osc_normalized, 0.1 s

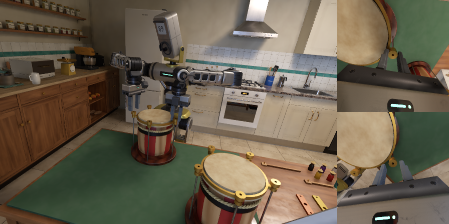R 512 2 264, -1 0 -100, 98 -18 -1, 37. L 471 211 243, 1 0 -100, -6 100 0, 24. Base. Camera 1212 463 572, -87 -34 -36, -40 91 8

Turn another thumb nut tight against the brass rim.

[-0.003, 0.002, -0.006, 0.009, -0.011, 0.270, 0.33, -0.002, -0.002, 0.001, 0.008, 0.006, 0.006, 0.34, 0.000, 0.000, 0.000]
